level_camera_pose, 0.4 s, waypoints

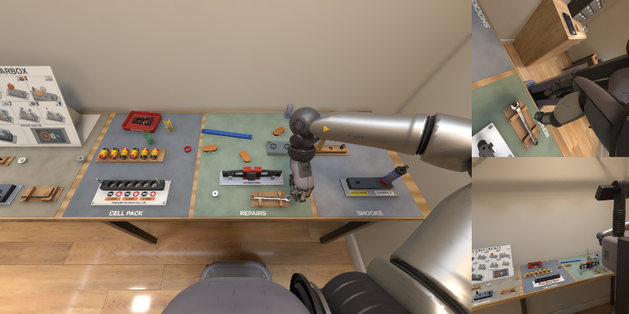R 170 493 226, -12 99 8, 22 10 -97, 35, tips 12 15 105, 20 63 105, 5 63 105, -8 34 55. Base. Head 0 56. Camera 618, 0 83 56, 100 0 0
R543623307488599508522510403035t500500500i500500500m500500500r500500500 B500500500 E500500

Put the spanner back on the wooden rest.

R553615304490598516547519414035t500499500 E500499
